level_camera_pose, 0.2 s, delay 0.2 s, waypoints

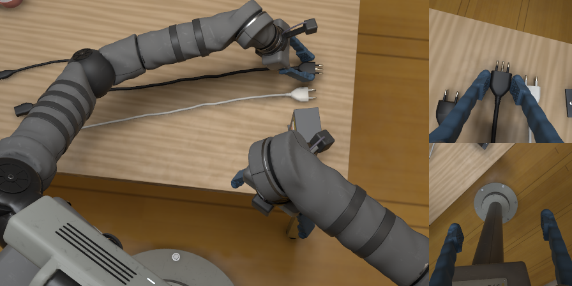R 66 1171 238, 0 100 0, 79 0 -61, 124. L 169 1523 626, 54 84 -2, -4 0 -100, 33. Camera 1556, -3 96 28, 100 3 0
R516793309500600500579500439124 L542881407554584498496500400033

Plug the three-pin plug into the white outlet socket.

L524864388553584502504500400000
